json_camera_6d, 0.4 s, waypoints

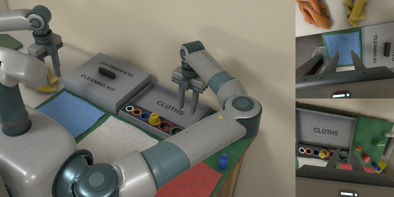R 153 38 1403, 0 76 65, 82 38 -44, 42. L -378 -83 1426, 0 76 65, 58 -53 62, 49. Base. Camera 1048, 0 -76 -65
{"right": {"position": [0.153, 0.038, 1.403], "rotation": [0.575, -0.532, 0.621, 0.818, 0.376, -0.436], "gripper": 0.042}, "left": {"position": [-0.378, -0.083, 1.426], "rotation": [-0.814, -0.372, 0.446, 0.581, -0.527, 0.621], "gripper": 0.049}, "base": [0.000, 0.000, 0.000]}

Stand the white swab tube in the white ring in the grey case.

{"right": {"position": [0.320, 0.055, 1.383], "rotation": [0.580, -0.530, 0.619, 0.815, 0.376, -0.442], "gripper": 0.039}, "left": {"position": [-0.377, -0.083, 1.426], "rotation": [-0.814, -0.373, 0.446, 0.581, -0.527, 0.620], "gripper": 0.049}, "base": [0.000, 0.000, 0.000]}
